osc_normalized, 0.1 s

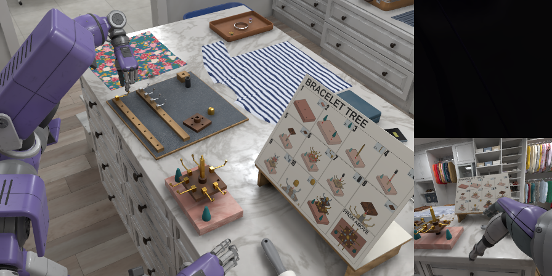R 474 -220 1041, 20 74 -64, 91 11 41, 96, tips 15 -12 123, 21 106 124, 4 106 125, -13 107 122. L 299 561 1008, -11 -7 -99, -43 90 -2, 11, tips 14 -29 124, 15 -65 126, 7 -44 74, -10 -41 66. Base. Camera 388 -826 1904, 11 76 -64, 99 -15 0

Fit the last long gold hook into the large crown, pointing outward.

[0.000, 0.000, 0.000, 0.000, 0.000, 0.000, -1.00, 0.000, 0.000, 0.000, 0.000, 0.000, 0.000, 0.000, 0.000, 0.000, 0.000, 0.000, 0.000, -0.041, 0.066, -0.060, -0.013, 0.014, -0.003, 0.77, 0.000, 0.000, 0.000, 0.000, 0.000, 0.000, 0.000, 0.000, 0.000, 0.000, 0.000, 0.000, 0.000, 0.000, 0.000]
